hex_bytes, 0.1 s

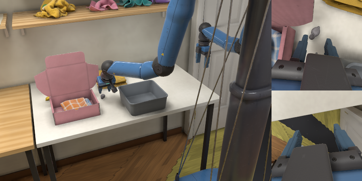R 402 681 1586, 0 100 0, -37 0 93, 81. L -203 736 1370, -22 84 50, 92 0 40, 43. Base. Camera 1584, -1 48 88, 100 3 0

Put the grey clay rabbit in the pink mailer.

8008008008008008002498087FB8488008008007EC800800800
